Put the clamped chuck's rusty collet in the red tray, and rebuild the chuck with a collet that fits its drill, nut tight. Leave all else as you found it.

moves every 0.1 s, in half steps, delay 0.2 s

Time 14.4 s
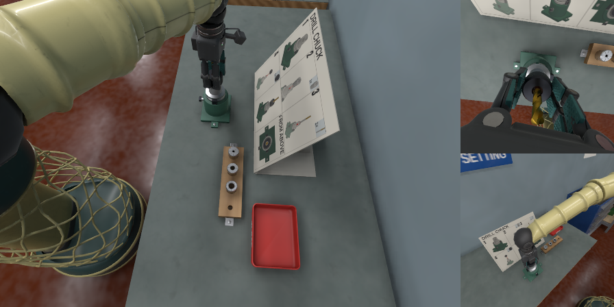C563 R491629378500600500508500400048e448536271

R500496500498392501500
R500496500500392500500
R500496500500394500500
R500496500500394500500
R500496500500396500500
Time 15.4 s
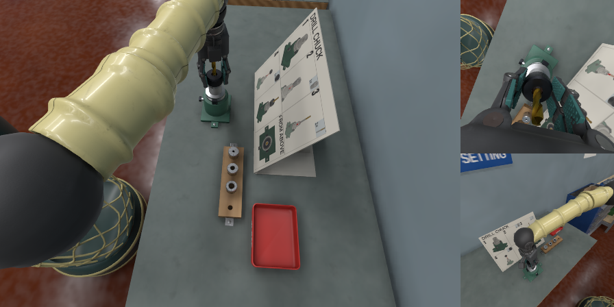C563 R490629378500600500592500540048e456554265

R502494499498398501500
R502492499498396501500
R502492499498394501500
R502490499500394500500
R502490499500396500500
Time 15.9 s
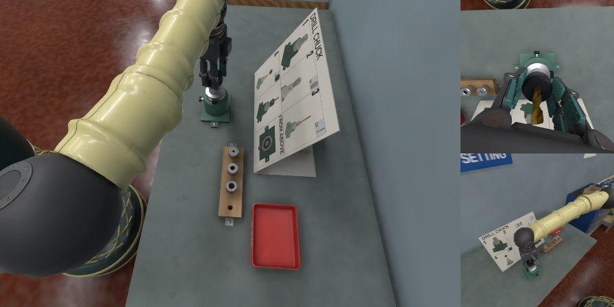C563 R490629378500600500517500599048e458561263

R502488499499396498500
R502488499499396498500e506526499
R502488499499422498500e506528499
R502488499500464500500
hold
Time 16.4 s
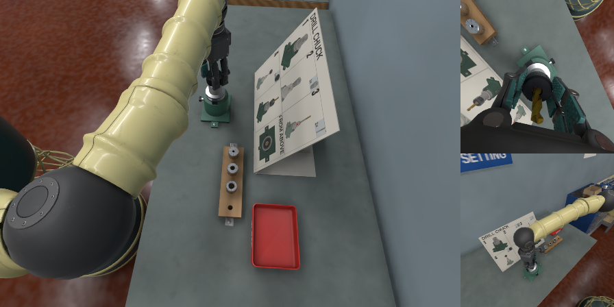C563 R490629378500600500429500570048e460568263

hold
R499498498500500500500
hold
hold
hold
R500500500500500500500
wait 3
R499500498500500500512
hold
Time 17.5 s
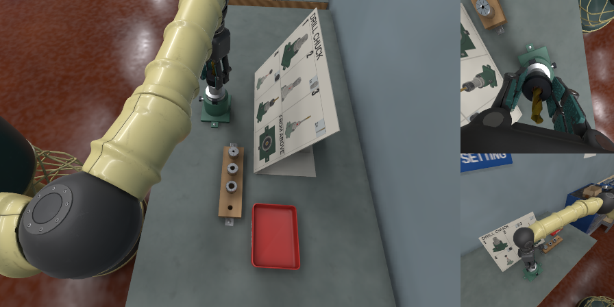C563 R490629378500600500423500563048e460569263

hold
hold
R499500503500502500500
R499496503500530500500e492464502
R500492500502568499500e489444504
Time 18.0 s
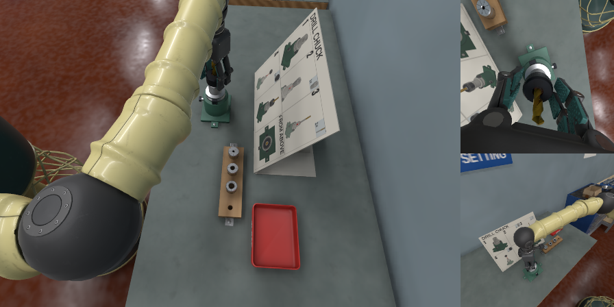C563 R490629377500600500423500564060e460569263

R498488501501588497500
R498496501500598500500
R502500499500604500500
R502500499500606500500
R498498501502604499500
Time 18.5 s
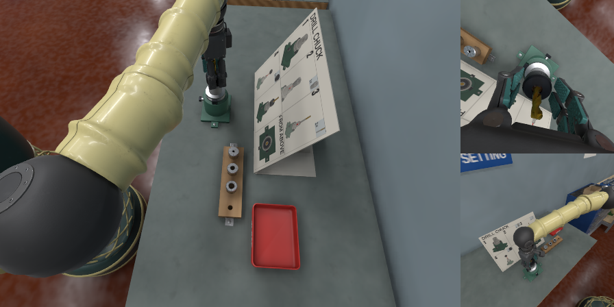C563 R491627378500600500493500600060e457558264

R498500501502604499500
R500500500500602500500
R500500500500604500500
R498498501502604499500
R497500499502604499500
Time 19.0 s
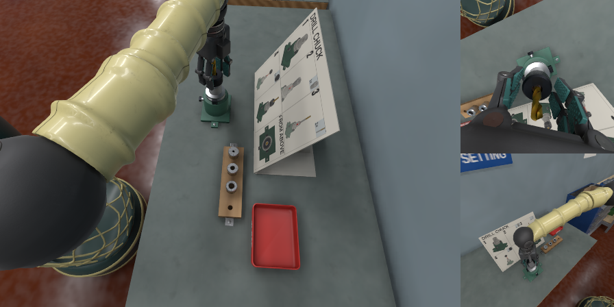C563 R491627378500600500585500553060e455551266

R500500500500604500500
R500500500500604500500
R498502501502604499500
R498500501502606499500
R500500500500608500500e480462518
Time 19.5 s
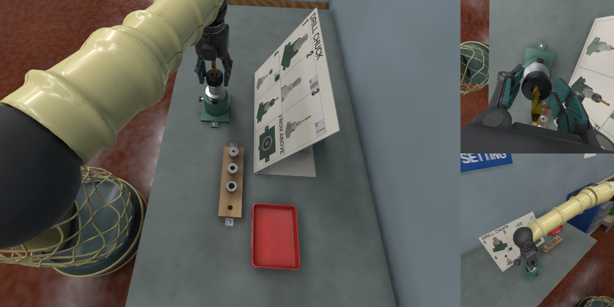C563 R490628378500600500595500469060e452543268

R500500500500610500500
R498500501500610500500
R500498500502604499500
R500498500502598499500e486476512
R497502499500594500500
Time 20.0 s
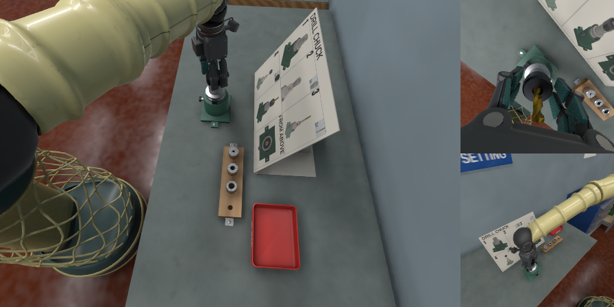C563 R491628378500600500523500403060e447533273

R500502500500600500500
R500500500500606500500
R498498501499608498500
R498500501499608498500
R498500501500610500500
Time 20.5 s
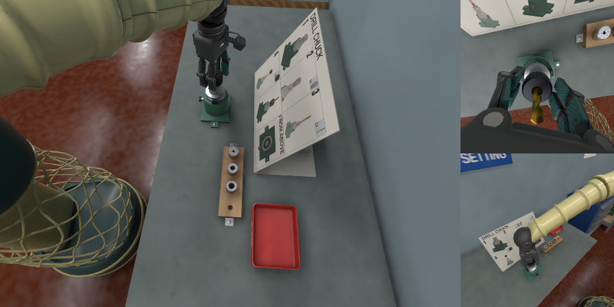C563 R491628378500600500426500433060e441525279

R500500500500594500500
R500500500500550500500
hold
hold
R500500500500498500460
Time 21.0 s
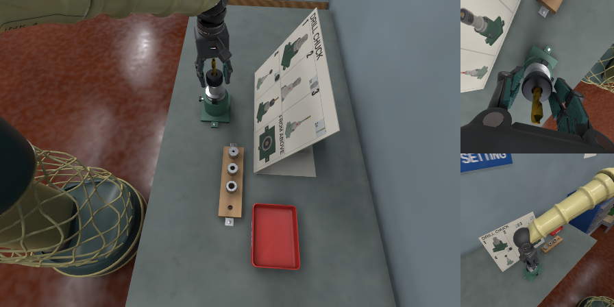C563 R491628378500600500402500481060e436519285

R500500500500498500460
R500500500500500500460
R500500500500500500490
R500500500500482500490
R500500500500440500490
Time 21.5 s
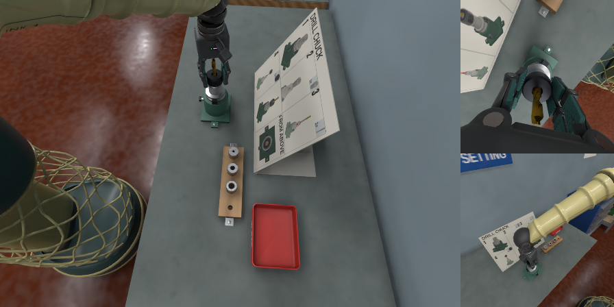C563 R491628378500600500402500479047e436519285

R500498500500406500500
R500498500500392500500
R500498500501390502500e531538469
R500498500501390502500
R500498500498390501500
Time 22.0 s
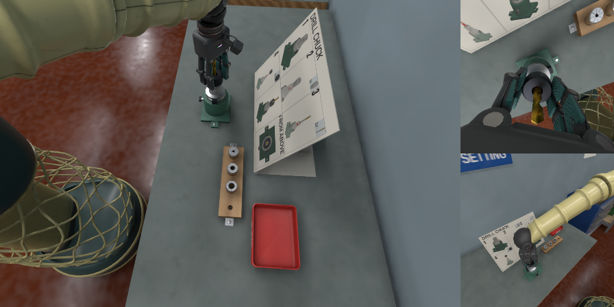C563 R491628378500600500447500415047e442527277

R500496500498392501500
R500496500498392501500
R500496500498390501500
R500496500498390501500
R500496500498394501500
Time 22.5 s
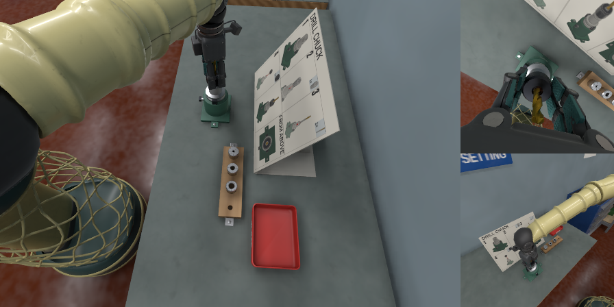C563 R490628378501600500546500411047e449538270

R500496500498396501500
R500496500498394501500
R500496500498396501500
R500496500500396500500
R500496500500394500500
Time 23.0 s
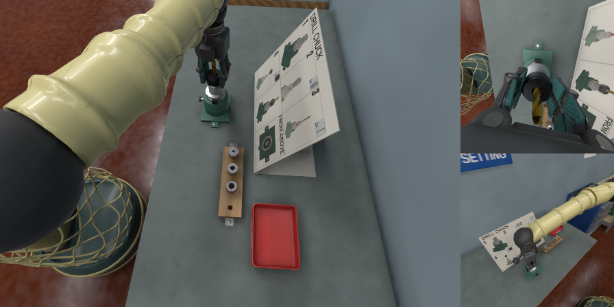C563 R490628378500600500600500500047e454548266

R502494499498394501500
R502494499498396501500
R502494499500396500500
R502492499500396500500
R502492499498396501500
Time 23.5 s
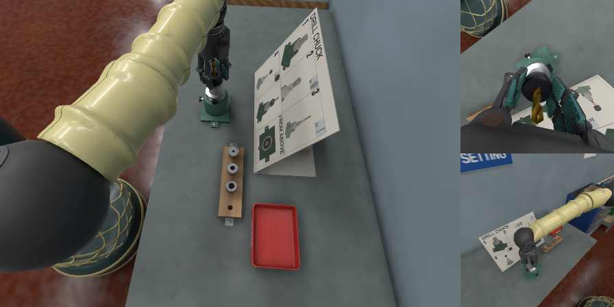C563 R490628378500600500563500578047e457556264

R502492499498396501500
R502490499498396501500
R502490499499396498500
R502488499499396498500
R502488499499396498500
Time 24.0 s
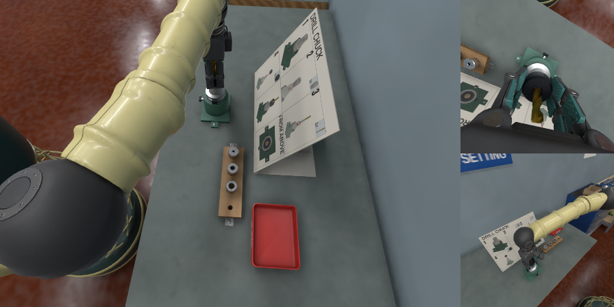C563 R490628378500600500470500595047e458562263

R502486499499420498500e506526499
R502486499499462498500
hold
hold
R497498499500500500500
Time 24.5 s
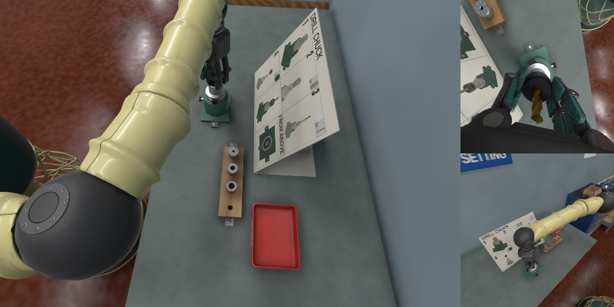C563 R490628378500600500423500564047e460567263

hold
hold
hold
R500500500500500500500
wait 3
R500500500500500500513
hold
hold
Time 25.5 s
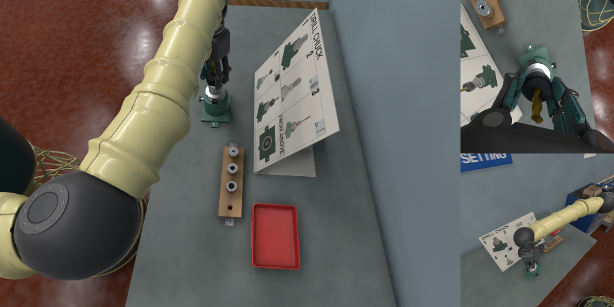C563 R490628378500600500423500563049e460568263

hold
R497498502500502500500
R498496501500528500500
R500492500500564500500
R502492499500590500500
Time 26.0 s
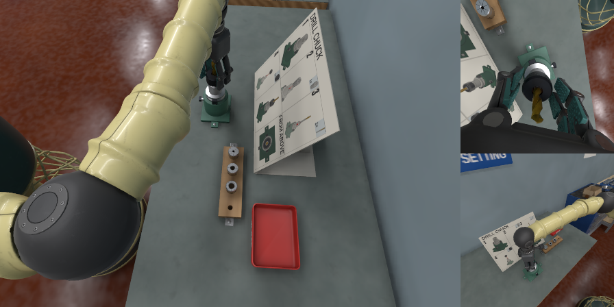C563 R490628378500600500428500570060e459567263

R500494500500600500500
R498498501500604500500
R498500501502604499500
R498500501502604499500
R500500500500604500500
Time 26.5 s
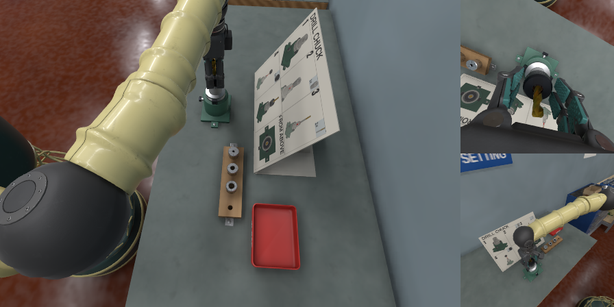C563 R490627378500600500512500599060e458561263

R500500500500604500500
R500500500500604500500
R500500500500604500500
R500500500500606500500e493480504
R498500501502604499500
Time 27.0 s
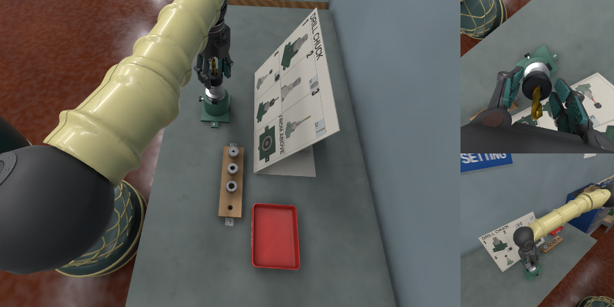C563 R491627378500600500594500535060e456554265

R500500500502602499500
R500498500500604500500
R498500501500604500500
R498500501500606500500
R498500501500606500500
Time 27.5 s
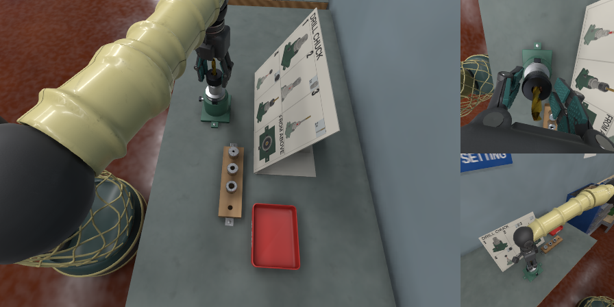C563 R491627378500600500587500451060e454547267

R500500500500604500500
R500500500501604497500
R500500500501606497500
R498500501500608500500
R500500500500610500500
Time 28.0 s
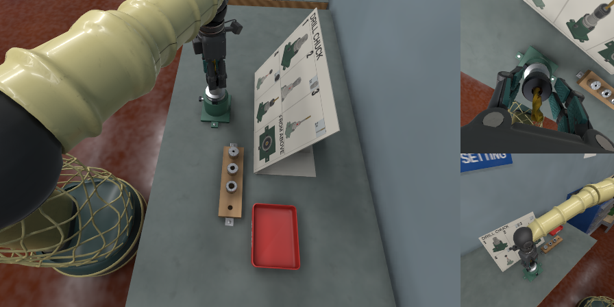C563 R491628378500600500506500400060e450538270

R500500500500610500500
R497500499502610499500
R497500499500610500500
R500500500500610500500
R501500502499584498500
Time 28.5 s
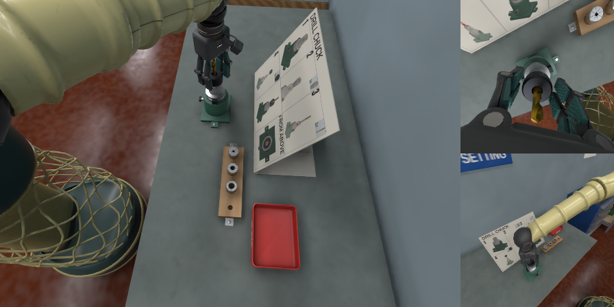C563 R490628377500600500417500444060e444528276

R500500500499540498500
hold
hold
R500500500500500500460
R498500501500500500460
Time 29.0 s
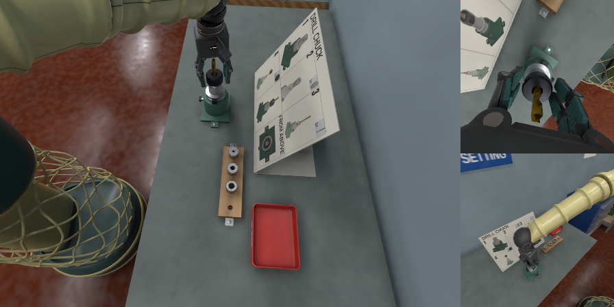C563 R491628378500600500402500480060e440524279

R498500501500500500460
R500500500500500500490
R500500500500474500490
R500500500500430500490
R500498500500400500500
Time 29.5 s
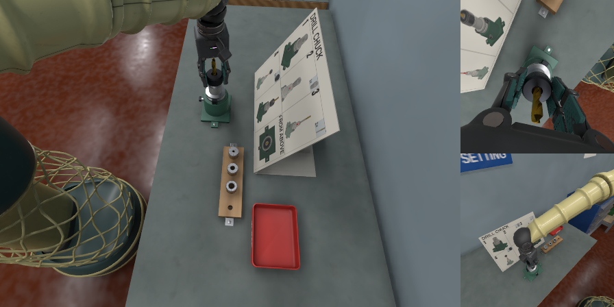C563 R491628378500600500404500473047e441525279

R500498500501392502500
R500498500499390503500
R500498500499390503500
R500498500498390501500
R500498500498390501500
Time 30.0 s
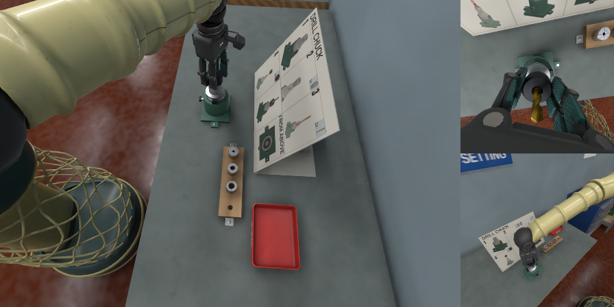C563 R490628378500600500479500402047e448535271

R500498500498392501500
R500496500498394501500
R500496500498396501500
R500496500498396501500
R500496500498396501500
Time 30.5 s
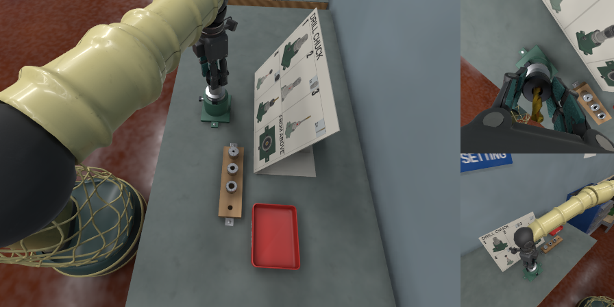C563 R490628378500600500565500424047e453546267

R500496500500394500500
R500496500500394500500
R500496500500394500500
R500496500500396500500
R502496499500396500500
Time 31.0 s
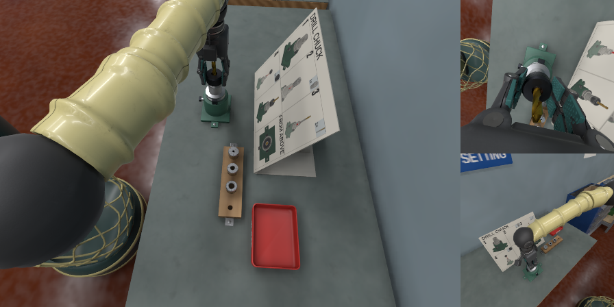C563 R490628378500600500598500522047e456554265

R502496499500396500500
R502494499500396500500
R502494499500396500500
R502492499500394500500
R502492499499396498500
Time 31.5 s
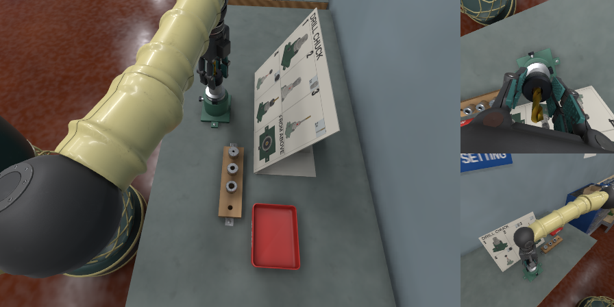C563 R490628378500600500545500589047e458560263

R502490499499396498500
R502490499499396498500
R502488499499396498500
R502488499499396498500e507532500
R502488499499424498500e507532500
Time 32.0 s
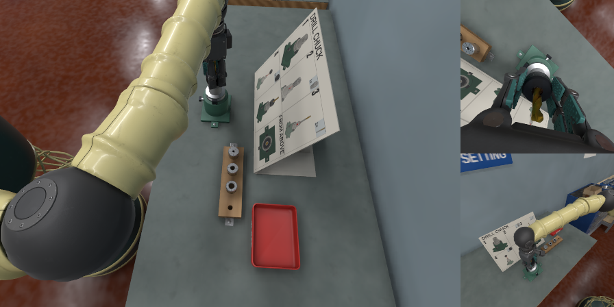C563 R490628378500600501450499586047e459566262

R502488499499466498500e502508503
hold
hold
R500500500500500500500
hold
hold
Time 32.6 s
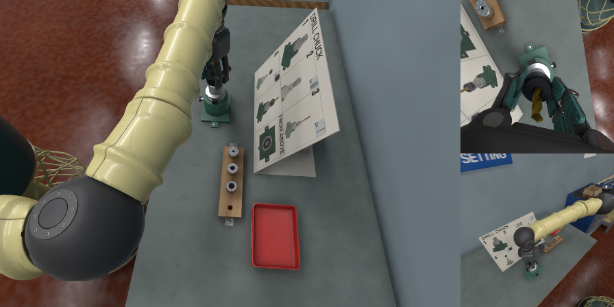C563 R490628378500600500423500564047e460570262

hold
hold
R500500500500500500500
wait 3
R500500500500500500513
hold
hold
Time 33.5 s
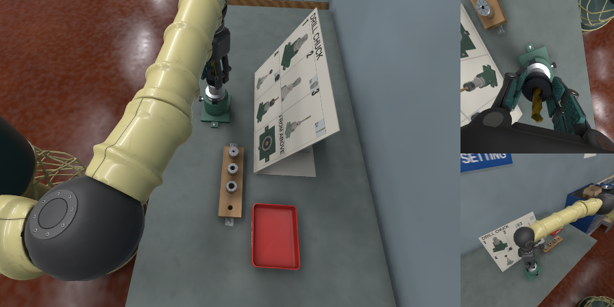C563 R490628378500600500423500563052e460570262

hold
R498498501500514500500e497480502
R498494501499552498500e490450506
R500490500499586498500
R500492500500600500500
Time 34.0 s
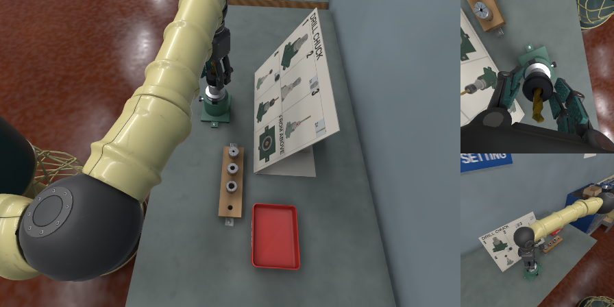C563 R491628378500600500435500576061e459565263

R501498502503604501500
R500500500502604499500
R498500501500602500500
R498498501500604500500
R500502500500604500500
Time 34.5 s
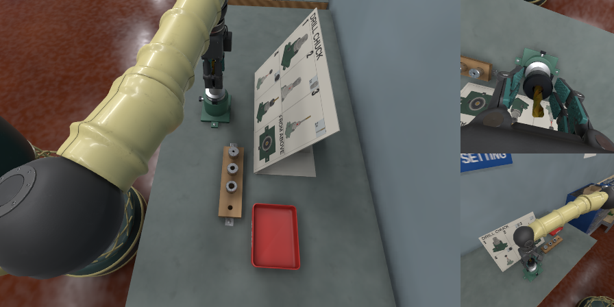C563 R491627378500600500525500597061e457558264

R500500500502604499500
R499500498502604499500
R500498500500604500500
R500500500500606500500
R498500501500606500500
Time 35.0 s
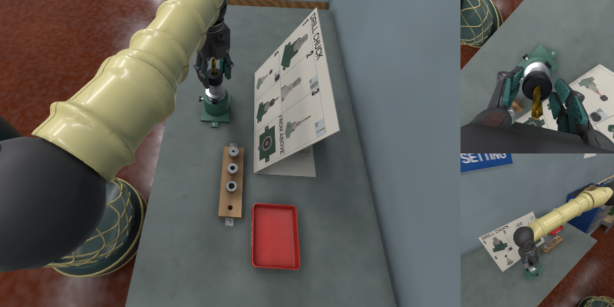C563 R491627378500600500595500533061e455551265

R498500501502604499500
R500500500502604499500
R500500500500604500500
R498500501500604500500e482460517
R498500501500608500500
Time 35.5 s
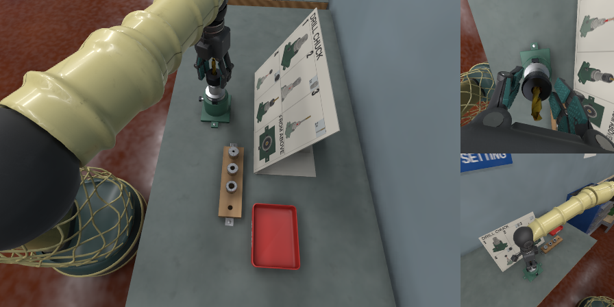C563 R491627378500600500579500439061e452543268

R498498501501610497500
R500500500499608498500
R500502500500606500500
R500500500502600499500e488478511
R497500499502596499500
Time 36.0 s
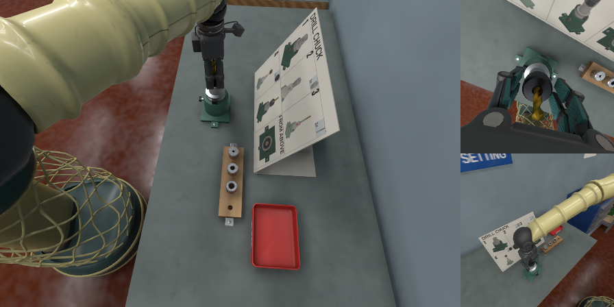C563 R491627378500600500490500401061e446533273

R499500498500598500500
R500500500500604500500
R499500503500608500500
R498500501500604500500
R500498500499568498500
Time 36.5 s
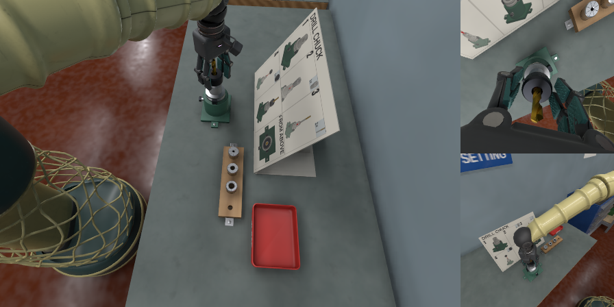C563 R490628378500600500412500452061e441525279

hold
R500500500500504500500
R500500500500500500460
R500500500500500500460
R498500501500498500460
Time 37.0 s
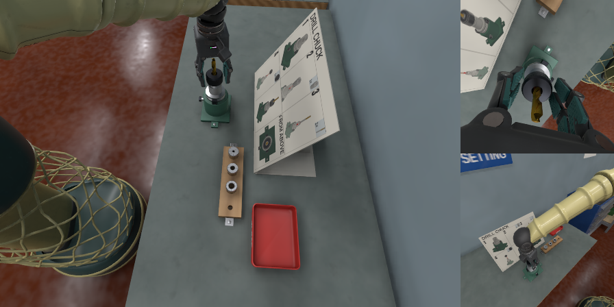C563 R491628378500600500402500481057e438521282

R498500501500498500490
R500500500500494500490
R498500501500458500490
R498500501500416500500
R500498500501394502500
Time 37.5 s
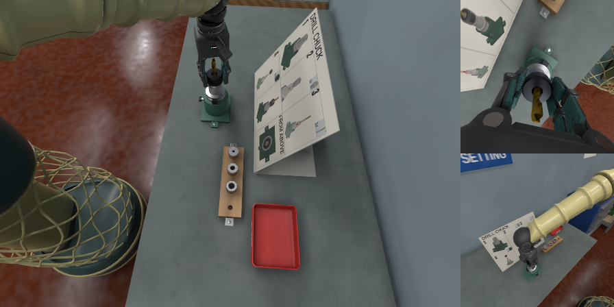C563 R491628378500600500409500460048e439523281

R500498500501390502500
R500498500499390503500
R498498501499390503500
R498498501499390503500
R500498500498390501500
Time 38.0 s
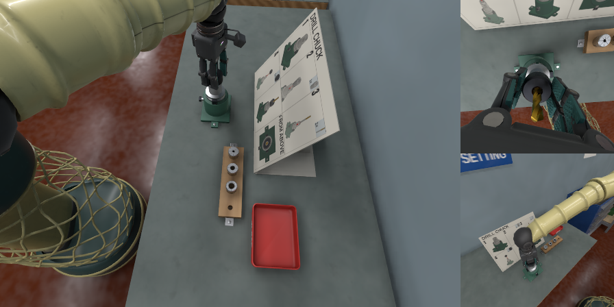C563 R491628378501600500477500403048e447534272

R500498500498392501500
R500496500498394501500
R500496500498396501500
R500496500498396501500
R500496500498396501500
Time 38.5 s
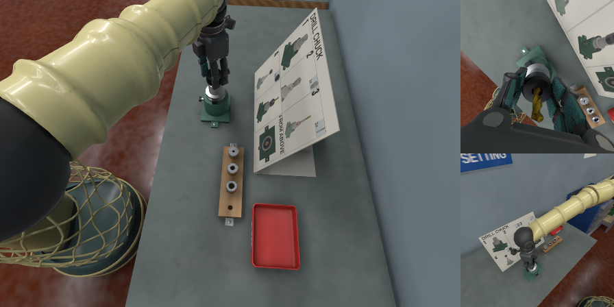C563 R490628378500600501571500429048e452544267

R500496500499396498500
R500496500500396500500
R500496500500396500500
R502496499500394500500
R502496499500394500500
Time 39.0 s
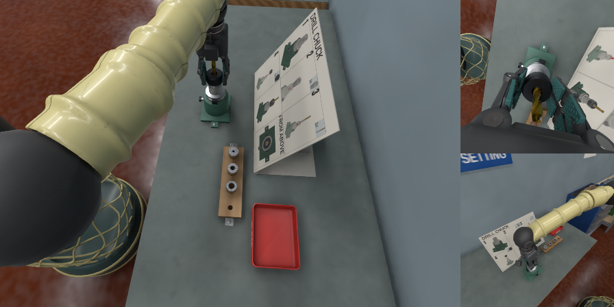C563 R490628378500600500598500519048e456553265

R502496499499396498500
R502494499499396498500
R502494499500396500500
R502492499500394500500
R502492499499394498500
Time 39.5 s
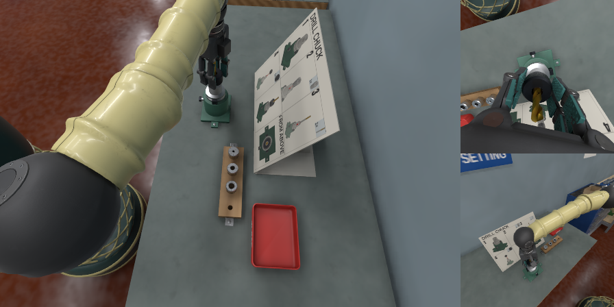C563 R490628378500600500538500592048e458559263

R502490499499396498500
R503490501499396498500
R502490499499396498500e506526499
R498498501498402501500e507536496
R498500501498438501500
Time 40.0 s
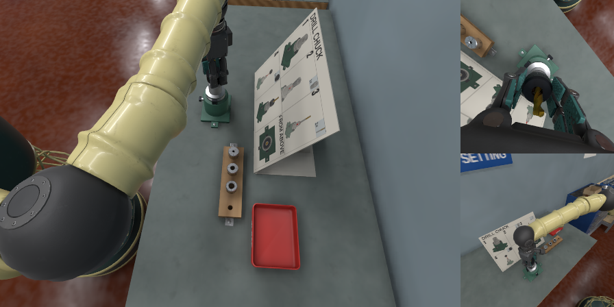C563 R491626377500600500444500583049e459565262

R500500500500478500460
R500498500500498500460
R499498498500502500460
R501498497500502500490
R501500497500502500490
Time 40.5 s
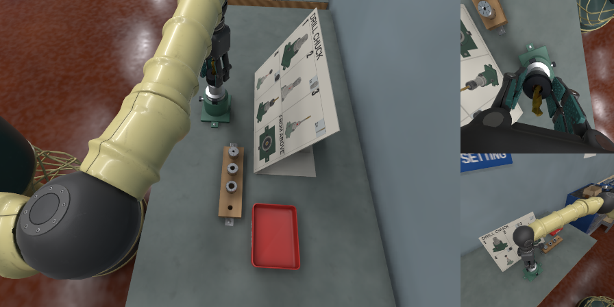C563 R490626378500600500423500564048e460568263

R501500497500502500490
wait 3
R501474497500510500500
R501448497500524500500
R499416498499554498500
R495496499500500500500
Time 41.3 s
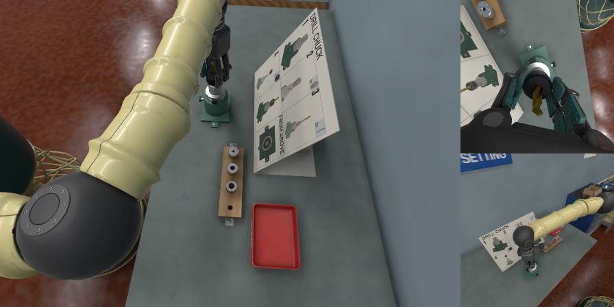C563 R491626378499600500427499569049e459567262

R495500499
hold
hold
hold
R497498499502500499514
